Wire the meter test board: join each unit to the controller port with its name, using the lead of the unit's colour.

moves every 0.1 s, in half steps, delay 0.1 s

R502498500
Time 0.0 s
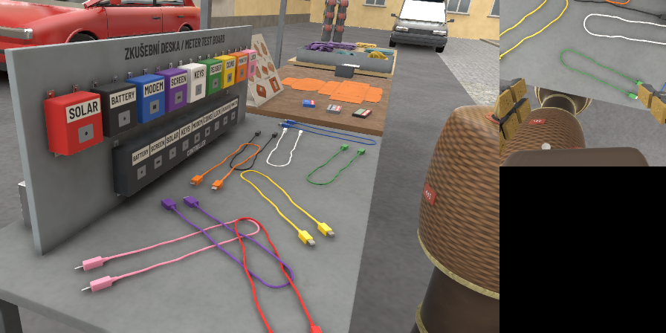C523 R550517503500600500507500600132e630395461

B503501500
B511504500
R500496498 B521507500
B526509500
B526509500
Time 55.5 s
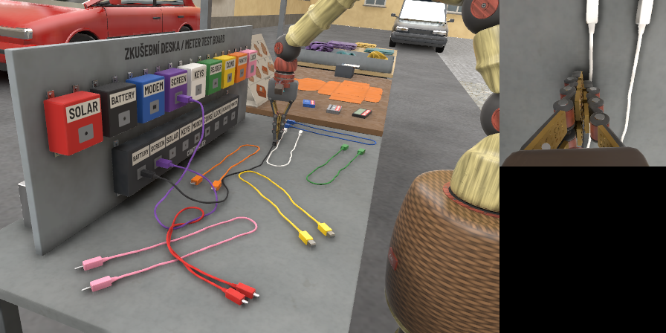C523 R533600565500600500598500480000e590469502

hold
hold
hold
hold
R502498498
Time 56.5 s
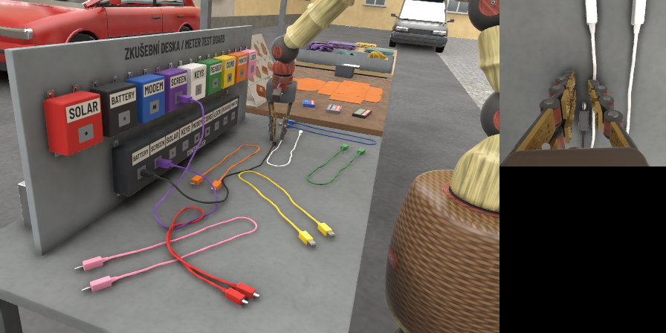C523 R532600563504598518598499480020e589466496

R494496470
R496496470
R496496468
R496496466
R494496466
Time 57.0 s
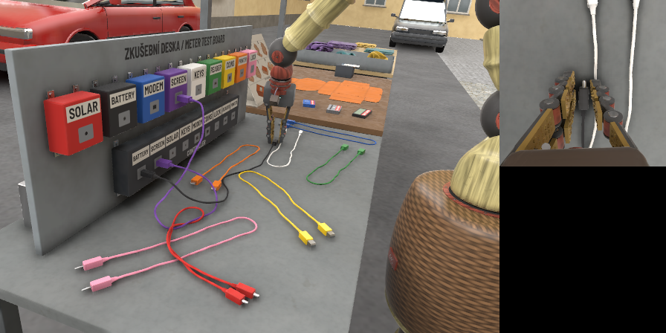C523 R530600555505597522598500479020e588463489

R496496470
R498498478
R498496486
hold
hold
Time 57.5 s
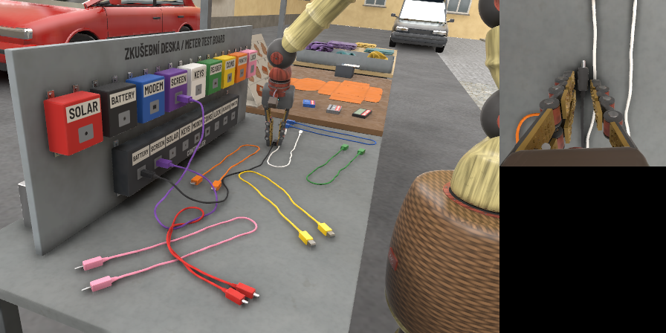C523 R529599549505597522598500480020e588462486

hold
R502498498500508500500
R502500498500514500500
R502500498500512500500
R502500498500508500500
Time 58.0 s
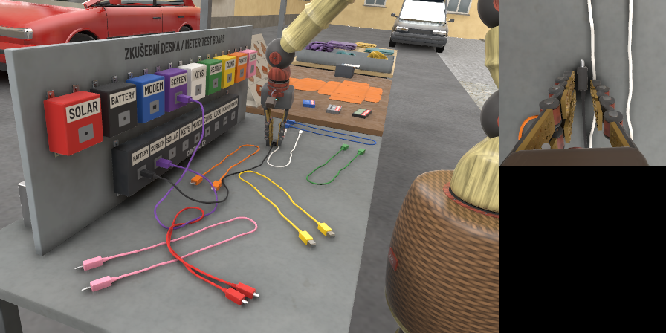C523 R529600549506597522596500473020e587463486

hold
R502500498500502500500
hold
hold
R502500498500500502489
hold
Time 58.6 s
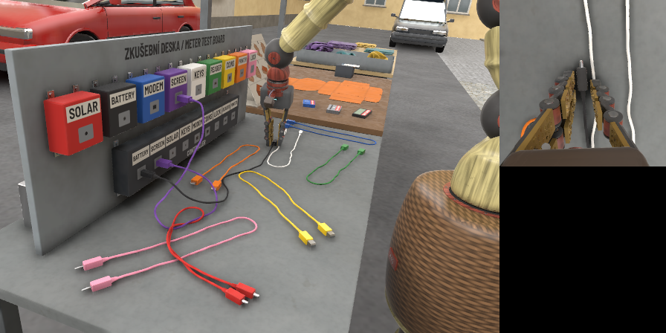C523 R529600550507597521596500471020e587463487

R502500496500500500500
hold
hold
hold
hold
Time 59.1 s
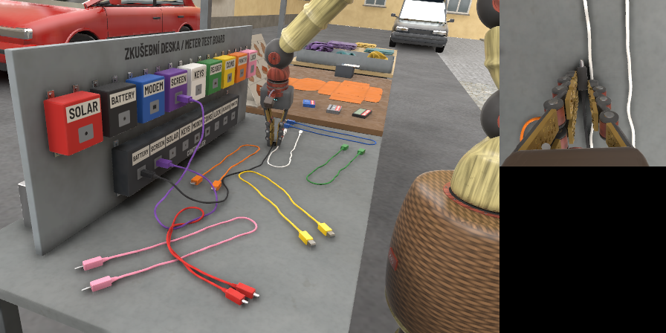C523 R529600549507597521596499471013e587463487

hold
hold
hold
R502478498
R500456492500498500500
R492436470500494500500
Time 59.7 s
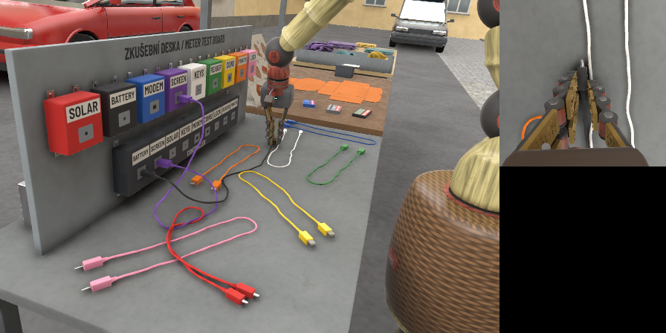C523 R529597549507597521596500471012e587463486

R487428446500490500500
R477426424500486500500
R471430412500484500500
R467434406500482500500
R465438404498480500500
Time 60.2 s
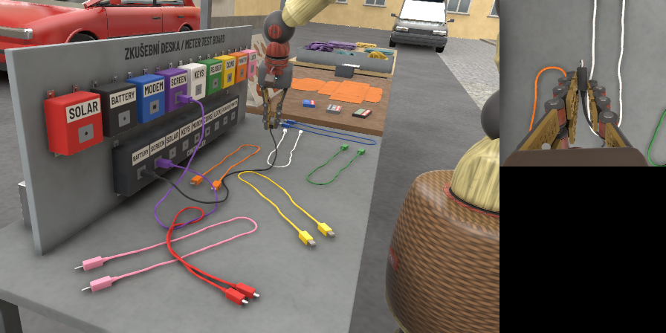C523 R523580532504597523598500482012e594453474

R463440402498480500500
R461442400498478498500
R459444400498476500500
R457446402498474500500
R457448402498472500500
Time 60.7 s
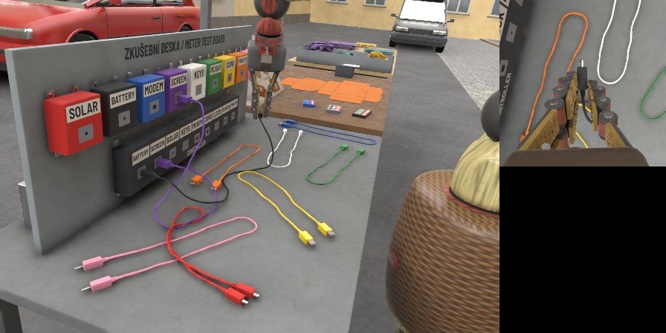C523 R513565506500597523600500502012e599446461

R453450399498470500500
R451454399498468500500
R451456399498466500500
R449460399498464500500
R449462397498464500500
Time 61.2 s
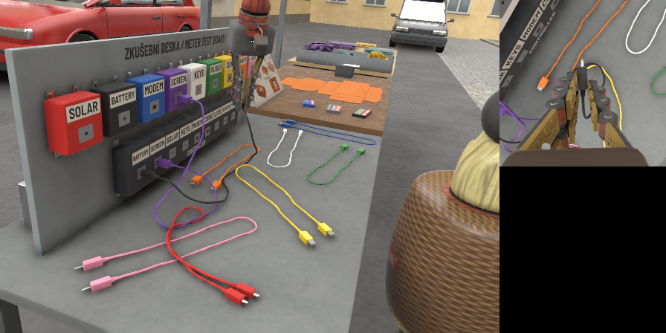C523 R500553479493597522595499531012e600443451

R447468397498462500500
R445470397498458500500
R443478399498456500500
R443484399498454502500
R441492399498452502500
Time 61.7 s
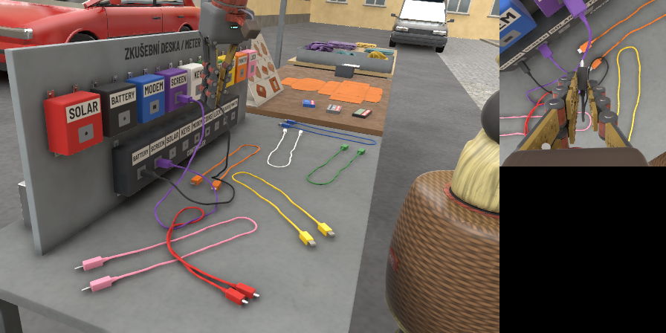C523 R485546451487597518577499564012e594445443

R441498401498452500500
R437508407498452500500
R435514417498454502500
R439518441498462502500
R444518467498472502500
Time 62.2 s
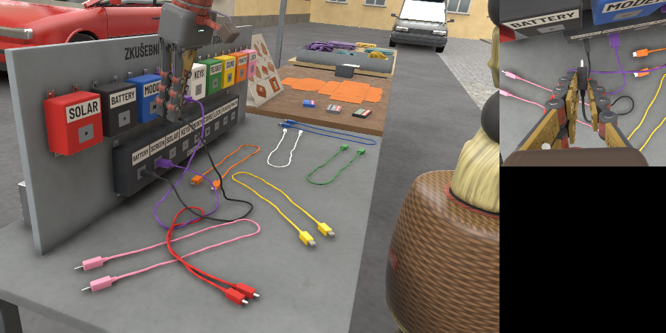C523 R468547426480597511543499590012e583451435

R458512492498484502500
R472506508
R486500510
hold
hold
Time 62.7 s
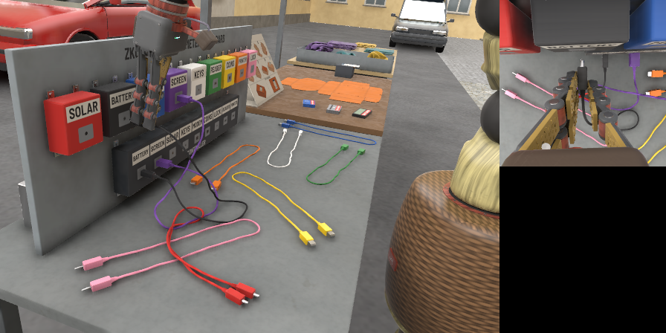C523 R459550424479597508534500594012e575456434

hold
hold
hold
R502496506
hold
hold
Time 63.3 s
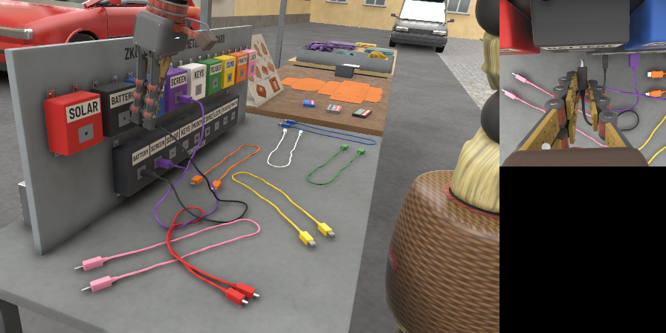C523 R459550425479597508534499594012e574457434

hold
R502498502500500500490
R498496504500498500500
R494496504
R492496506500498498500
R492496506
R492494506
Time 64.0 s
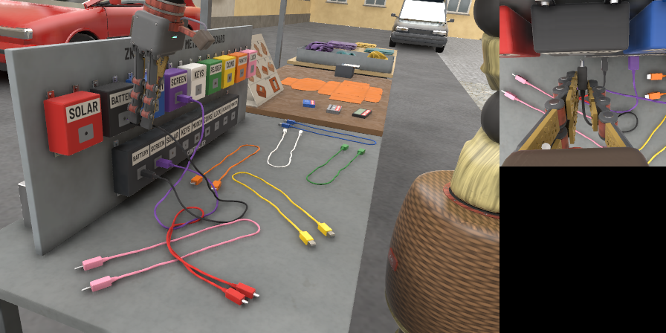C523 R457550425480598508533499594012e573458434

R492496504
R492496506500500502500
R490496506
R488496508
R486496508
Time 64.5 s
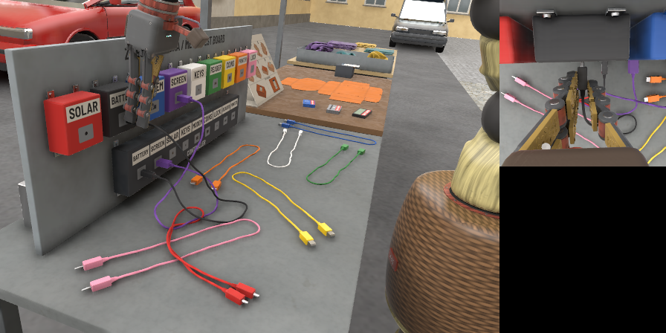C523 R455550426480598508533499594011e571459435

R484496510
R480498510
R480498510
hold
R492498506
